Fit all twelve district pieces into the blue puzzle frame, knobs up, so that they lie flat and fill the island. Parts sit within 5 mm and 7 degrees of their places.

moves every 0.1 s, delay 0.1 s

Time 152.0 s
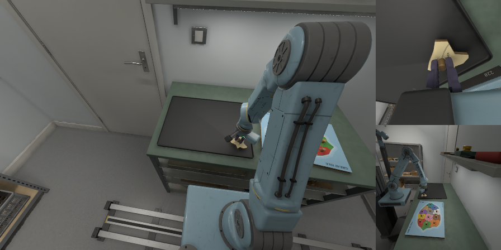C552 R561652349500600501573500432013e550530313

R522472500500479500500
R529477500500473500500
R531485499500469500500
R531492499500469500500
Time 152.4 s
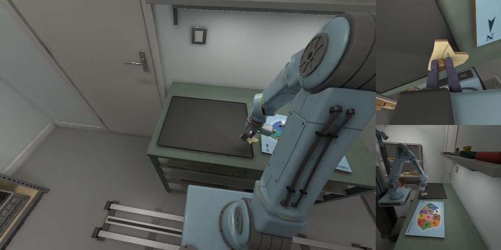C552 R571641349500600501592500460013e555525303

R532495500500469500500
R532497499500469500500
R532498499500469500500
R531499499500469500500
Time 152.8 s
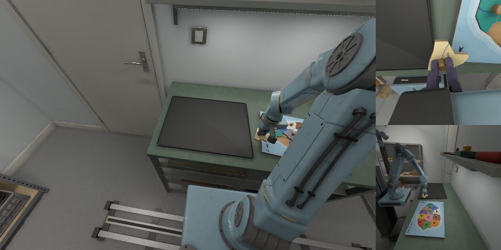C552 R585639348500600500600500507013e564525300

R532500500501468500500
R532501499501469500500
R532501499500469499500
R531503499500469499500
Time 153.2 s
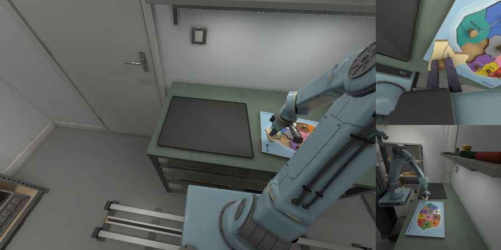C552 R599639348500600501586499552013e574527299

R532504499500469500500
R532506499500469500500
R531509500500469500500
R527515500500473500500
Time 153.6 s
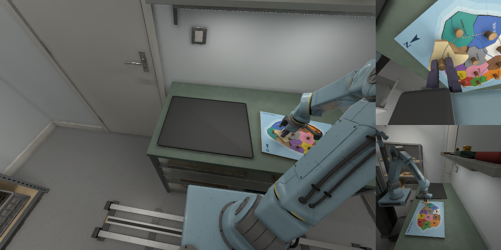C552 R613641347501600500552500585013e584530299

R522519499501478500500
R513519499501487500500
R505516499500495500500
R501510500
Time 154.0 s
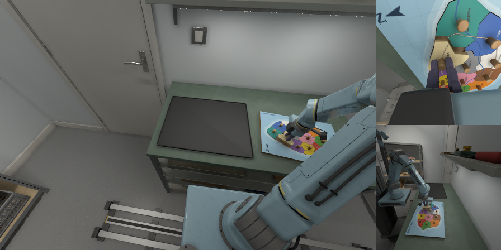C552 R621648347500600501528499596013e595536300

hold
hold
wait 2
R500501500
R500502501
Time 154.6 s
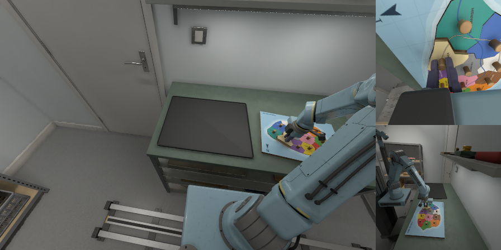C552 R621651347500600501526499596013e596537301

R500503500
R500503500
R500504500
R500506500
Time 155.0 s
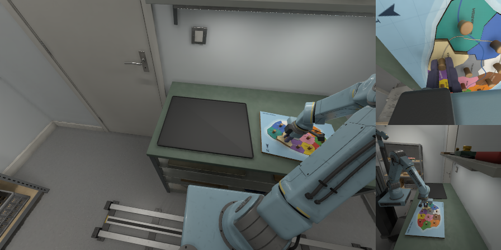C552 R621652347500600501527499596013e597538302

R499506499
hold
hold
hold
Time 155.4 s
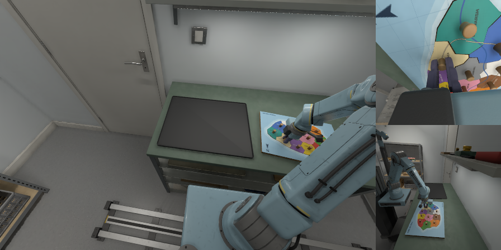C552 R621654347500600501526499596013e597539302

R500500500500500500510
R500500500500500500509
hold
hold
R500495500
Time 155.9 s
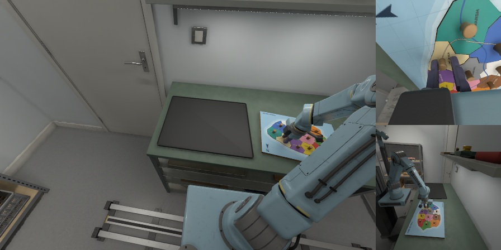C552 R621654347501600501526499596022e597539302

R500486499
R500476498
R500467499
R499460499500500500540
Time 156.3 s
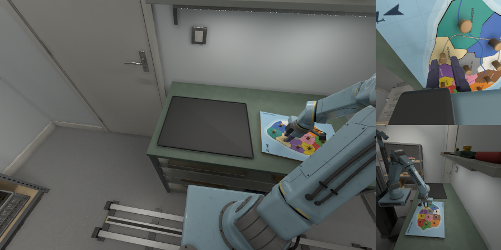C552 R621648347501600501526499596022e595536299

R497455496500500500540
R494455493500500500540
R491457488500500500537
R486466481
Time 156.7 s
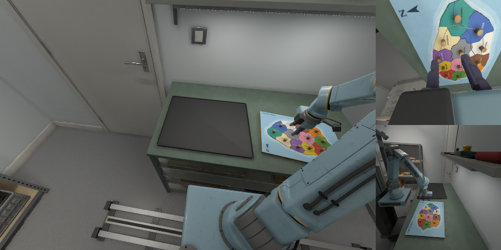C552 R620629345501600501526499596048e586528290

R480480474
R479491472
R480497473
R486500481
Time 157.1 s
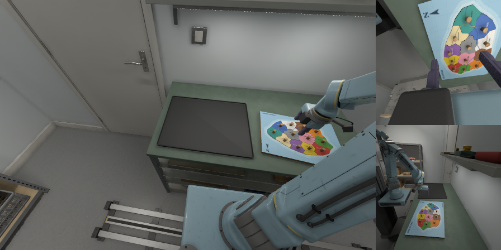C552 R612619335501600501526499597072e574520280

R494501492
hold
R500500500
hold
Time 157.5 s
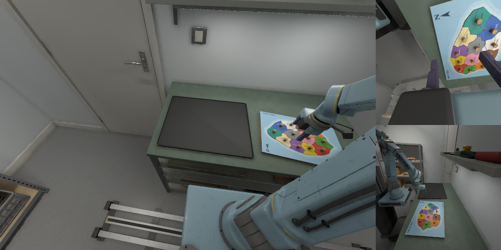C552 R608619330501600501526499596072e569519277

hold
hold
hold
hold
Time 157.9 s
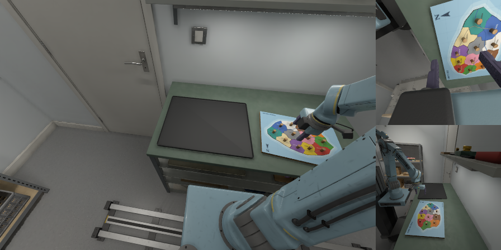C552 R608619330501600501526499596072e569519277

hold
hold
hold
hold
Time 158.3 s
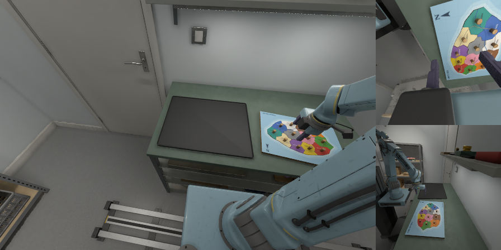C552 R608619330501600501526499596072e569519277

done
